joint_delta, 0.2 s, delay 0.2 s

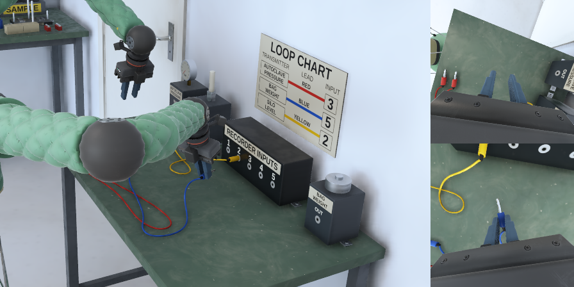R joints -6 104 0 130 88 -58 28, 594 -468 888, 33 10 -94, 27 -96 -1, 13. L joints 123 15 -114 111 -67 87 -8, 618 -40 974, 2 34 -94, 100 -4 0, 28. Torso joints 525. Camera -408 -1695 1704, 59 69 -42, 78 -62 6

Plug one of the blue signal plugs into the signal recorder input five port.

R572502422429489479584487 L500500500499500500499500
